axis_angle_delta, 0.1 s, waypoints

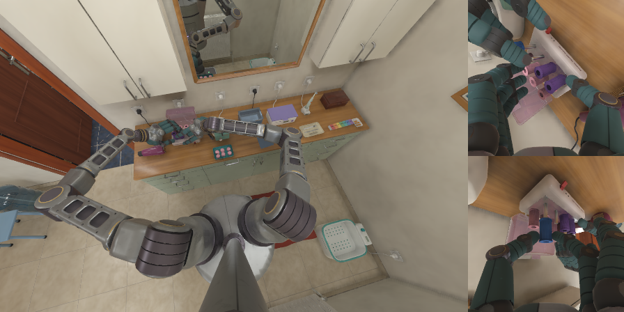R 788 136 160, 53 47 -71, -66 75 0, 29, tips 0 -31 231, 37 124 233, 0 27 235, -37 124 233. L 793 283 121, 36 -60 -71, -36 61 -70, 99, tips 0 65 232, 37 -62 235, 0 -62 235, -37 -62 235. Camera 36 -12 1163, 41 -10 -91, -23 -97 0

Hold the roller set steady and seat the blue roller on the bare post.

right position: 0.0 0.0 -1.0; rotation: -0.13 -0.81 -0.57 0.1; gripper: 1.4; thumb: 0.0 0.6 -0.2; index: 0.0 -0.1 0.0; middle: 0.0 -1.0 -0.3; ring: 0.0 0.0 0.0
left position: 0.0 0.0 -0.3; rotation: -0.77 -0.11 0.63 0.5; gripper: 10.6; thumb: 0.0 0.6 0.0; index: 0.0 0.0 0.0; middle: 0.0 0.0 0.0; ring: 0.0 0.0 0.0
